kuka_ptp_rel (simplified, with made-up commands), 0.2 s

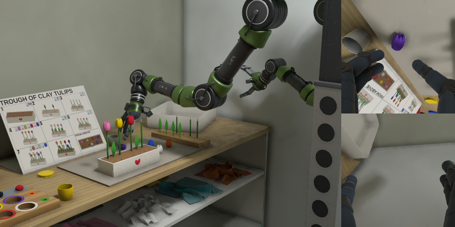R joints 4 -12 130 0 -74 0, 572 -253 242, 99 -7 -12, 12 0 99, 126, tips 0 -75 146, 12 74 147, -12 74 147. L joints 12 28 72 -34 -112 -36, 635 421 86, 32 26 -91, -89 41 -20, 43, tips 0 31 145, 12 -29 147, -12 -30 147. Torso joints 647. Base. Camera -872 1472 611, 73 -64 -23, -66 -75 0

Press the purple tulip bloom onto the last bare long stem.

L: PTP_REL {A1 -0.27, A2 3.54, A3 -6.93, A4 -2.50, A5 1.09, A6 -5.83}
L: GRIP(43.5)
